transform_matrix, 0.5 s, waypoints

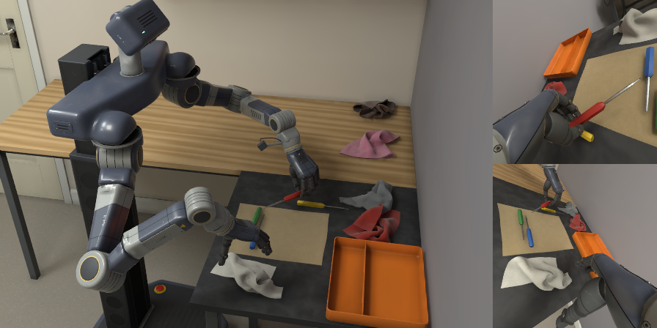R 422 -249 153, 0 0 -100, 71 71 0, 96, tips 15 -12 123, 21 106 124, 4 106 125, -13 107 122, -28 104 102. L 490 179 73, 3 4 -100, -77 64 0, 12, tips 15 -34 124, 22 -62 126, 4 -62 125, -12 -56 122, -27 -57 110. Base. Camera 761 -1295 1129, -25 81 -54, 96 29 -1
right matrix: -0.708 0.706 0.002 0.422 0.706 0.708 0.001 -0.249 -0.001 0.002 -1.000 0.153; gripper: 0.096; thumb: 0.015 -0.012 0.123; index: 0.021 0.106 0.124; middle: 0.004 0.106 0.125; ring: -0.013 0.107 0.122; little: -0.028 0.104 0.102
left matrix: -0.638 -0.769 0.035 0.490 -0.768 0.639 0.042 0.179 -0.054 0.000 -0.999 0.073; gripper: 0.012; thumb: 0.015 -0.034 0.124; index: 0.022 -0.062 0.126; middle: 0.004 -0.062 0.125; ring: -0.012 -0.056 0.122; little: -0.027 -0.057 0.110
base: 0.000 0.000 0.000

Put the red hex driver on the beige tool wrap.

right matrix: -0.708 0.706 0.003 0.422 0.706 0.708 0.001 -0.249 -0.001 0.003 -1.000 0.153
left matrix: -0.263 -0.965 0.011 0.441 -0.964 0.263 0.047 0.140 -0.049 0.001 -0.999 0.061; gripper: 0.000; thumb: 0.017 -0.055 0.117; index: 0.020 -0.048 0.121; middle: 0.004 -0.056 0.123; little: -0.027 -0.058 0.110
